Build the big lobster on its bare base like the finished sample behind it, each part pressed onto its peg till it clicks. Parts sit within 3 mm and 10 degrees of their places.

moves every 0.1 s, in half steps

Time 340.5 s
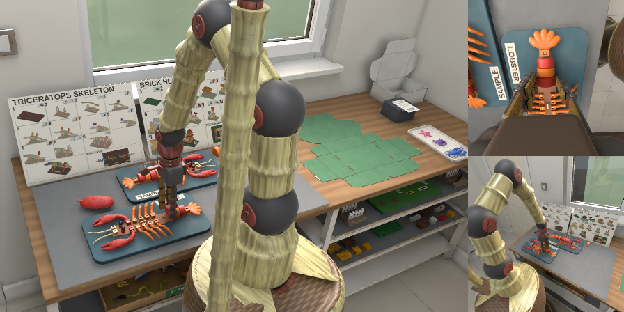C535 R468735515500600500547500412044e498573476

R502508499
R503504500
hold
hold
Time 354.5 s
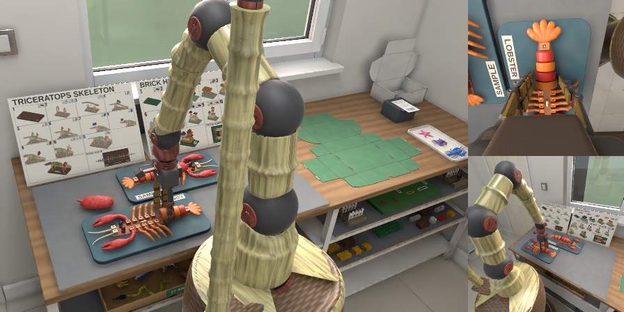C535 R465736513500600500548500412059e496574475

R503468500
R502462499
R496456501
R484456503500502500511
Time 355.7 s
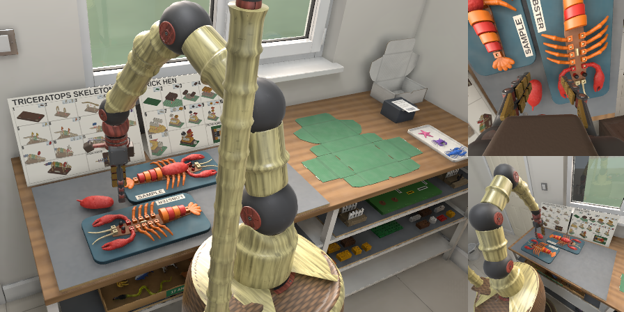C535 R426725522501600500527499404070e479578476

R402496521501520502500
R419498517501518502500
R450508509501512504500
R476518505501506504500
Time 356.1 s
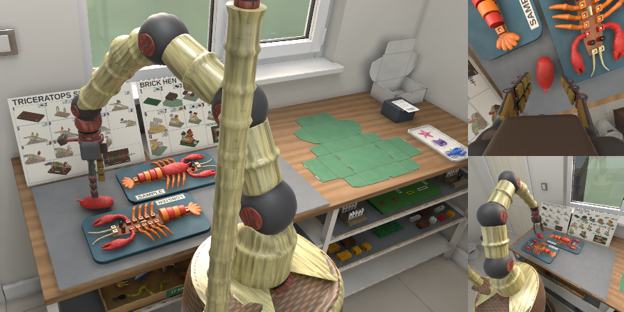C535 R408726526501600500515500401070e470585478

R494522502
R501520502
R504512499
hold
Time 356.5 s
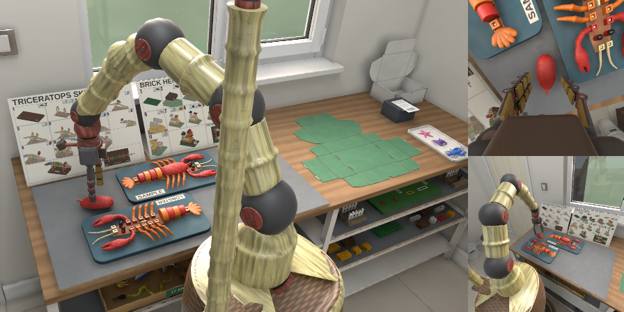C535 R407731526500600500514500401070e468588480

hold
hold
hold
hold
R503512500
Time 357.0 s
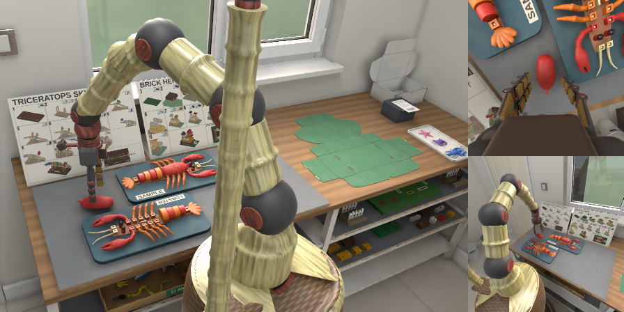C535 R407731526500600500514500401070e468588480

R502528499
R503536497
R502532499
R503522500
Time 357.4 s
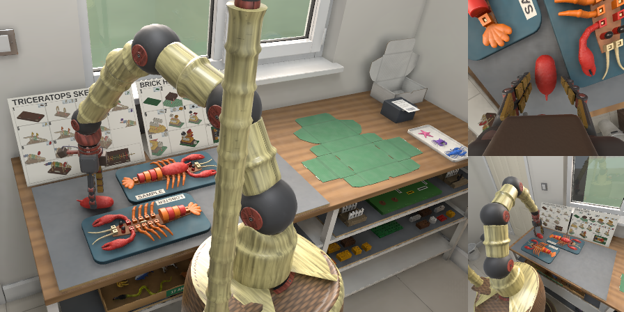C535 R407738526500600500514500401070e465592481

R503510500
hold
hold
R503496500500500500460
R503496500500500500460
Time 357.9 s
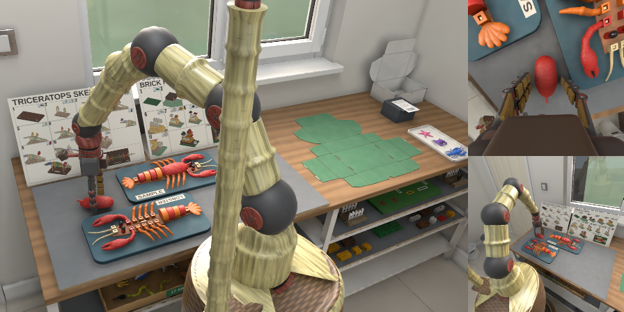C535 R407740526500600500514500401070e465593482

R503496500500500500460
hold
hold
R502498499500500500460
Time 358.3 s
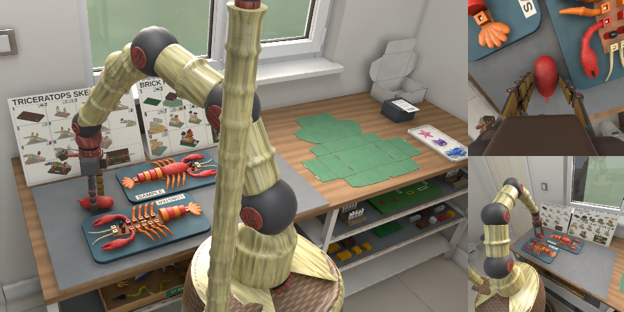C535 R407740526500600500514500401057e465593482

R502498499500500500460
R503496500500500500460
R503496500500500500490
R503496500500500500490
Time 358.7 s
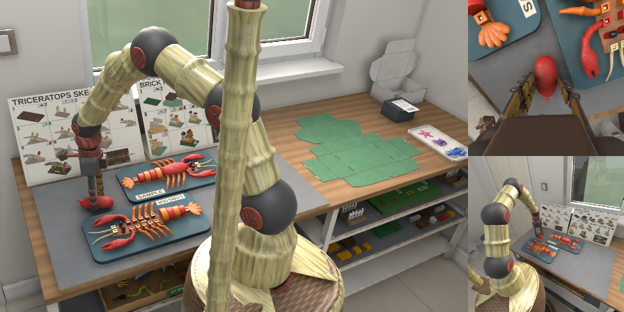C535 R407740526500600500514500401052e465594482

R503496500500500500490
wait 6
R504496499
hold
hold
hold
R502476499
